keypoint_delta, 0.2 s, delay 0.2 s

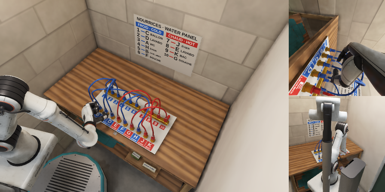R -272 1009 636, 50 49 71, -80 -5 59, 18, tips 23 38 155, 24 94 156, 9 61 99, -14 59 85, -31 57 78. Base. Camera 1124, 0 80 59, 100 0 0

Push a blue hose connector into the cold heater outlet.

R520442440503500498496500503t501500499i500501500m500501507r500499506l501499506 B500500500
